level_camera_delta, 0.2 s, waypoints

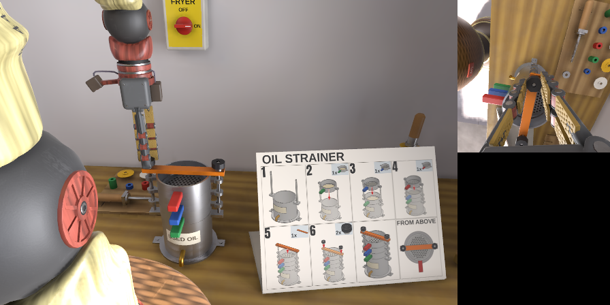R -182 290 570, 0 100 0, -17 1 99, 27. Camera 1301, 0 44 90, 100 0 0

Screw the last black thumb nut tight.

R500499500500530500474
